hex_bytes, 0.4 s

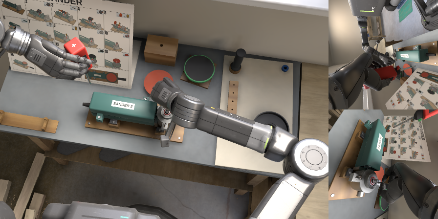R 21 1040 439, 27 90 34, -83 4 55, 0, tips 17 35 106, 19 54 109, 7 44 68, -10 41 61, -21 40 55. L -228 861 467, 58 69 45, -60 -2 80, 35, tips 17 -22 124, 22 -72 126, 4 -72 125, -12 -71 121, -27 -88 110. Base. Camera 1143, 0 93 36, 100 0 0

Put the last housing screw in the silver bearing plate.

80E7FE825800800800FFC800800800800800800800800800800800800800800800800800800800800800C93800800800800800800800800800800800800800800800800800800
